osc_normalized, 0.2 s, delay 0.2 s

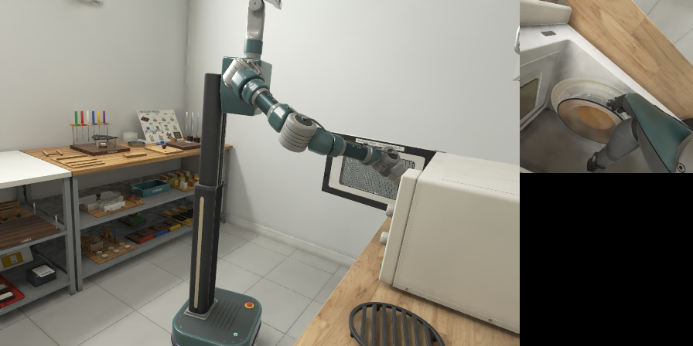R 780 -273 1059, 95 -30 -5, -5 1 -100, 96, tips 15 -12 123, 21 106 124, 4 106 126, -13 107 122, -27 103 103. Base. Camera 456 -1331 1368, -23 94 -26, 96 26 10

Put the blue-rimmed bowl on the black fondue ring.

[0.045, -0.014, -0.006, -0.003, -0.013, 0.001, -1.00, 0.000, 0.000, 0.000, 0.000, 0.000, 0.000, 0.000, 0.000, 0.000, 0.000, 0.000, 0.000, 0.000, 0.000, 0.000, 0.000, 0.000, 0.000]
